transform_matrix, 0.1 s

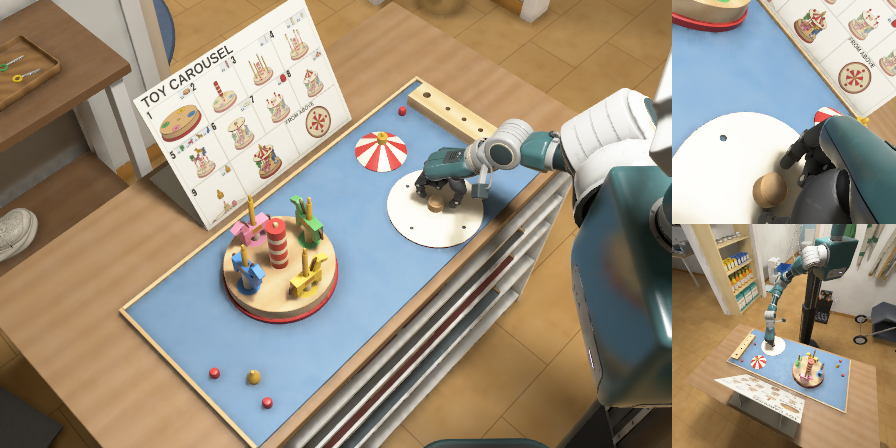R 168 -483 44, -1 0 -100, 91 -42 -1, 29, tips 15 16 124, 15 77 125, 7 44 74, -10 41 66, -21 39 59. Base. Camera 392 365 1193, -1 -56 -83, -100 2 1
matrix: 0.423 0.906 -0.007 0.168 0.906 -0.423 0.005 -0.483 0.001 -0.008 -1.000 0.044; gripper: 0.029; thumb: 0.015 0.016 0.124; index: 0.015 0.077 0.125; middle: 0.007 0.044 0.074; ring: -0.010 0.041 0.066; little: -0.021 0.039 0.059
base: 0.000 0.000 0.000

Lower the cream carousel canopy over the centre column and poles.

matrix: 0.429 0.903 -0.005 0.168 0.903 -0.429 -0.002 -0.483 -0.004 -0.004 -1.000 0.034; ring: -0.010 0.041 0.065
